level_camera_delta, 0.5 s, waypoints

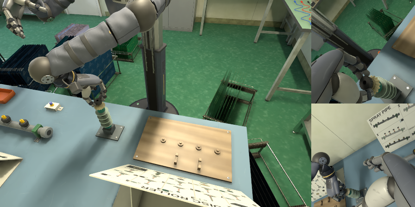R -449 241 650, 78 44 -45, -60 33 -73, 96, tips 15 -12 123, 21 106 124, 4 106 125, -13 107 122, -28 104 102. L -240 477 478, 0 100 0, -61 0 -79, 25, tips 15 -24 125, 24 -64 126, 5 -66 125, -10 -43 56, -22 -42 51. Base. Camera 676, -3 73 69, 100 4 0

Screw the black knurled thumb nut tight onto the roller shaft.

R500500499500500500500 L501500498499385500511t500504500i500491500m501494500r500504505l501503507
